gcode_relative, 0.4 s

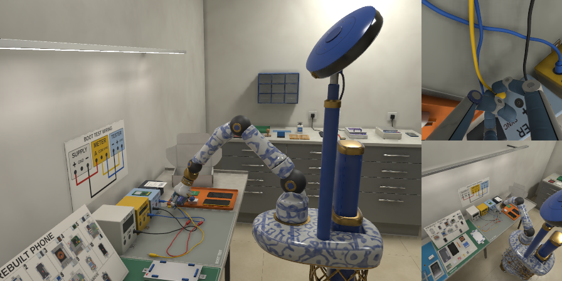R 640 -78 27, 43 13 -89, 85 28 45, 14, tips 0 28 102, 10 3 131, -6 -1 128. Base. Camera 116 1413 771, 21 -95 -24, -98 -21 -2

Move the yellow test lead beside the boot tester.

G91 G1 X0.1 Y-0.5 Z-18.6 A0.1 B0.0 C0.3 S0.0
